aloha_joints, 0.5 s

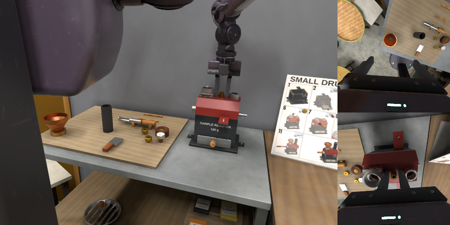R joints 113 57 -132 87 -69 13 -48, 503 -400 197, -1 0 -100, -24 -97 0, 26. L joints 138 40 -130 109 -73 31 152, 462 211 352, 0 0 -100, 0 -100 0, 110. Torso joints 839. Base. Camera -337 -254 439, 93 5 -36, 6 -100 2
[2.402, 0.695, -2.263, 1.910, -1.273, 0.538, 2.649, 1.00, 1.977, 1.000, -2.297, 1.519, -1.205, 0.234, -0.842, 0.23, 0.839, 0.000, 0.000, 0.000]

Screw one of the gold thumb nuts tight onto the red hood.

[2.404, 0.697, -2.263, 1.912, -1.274, 0.538, 2.649, 1.00, 2.053, 1.007, -2.270, 1.570, -1.292, 0.251, -0.860, 0.36, 0.839, 0.000, 0.000, 0.000]
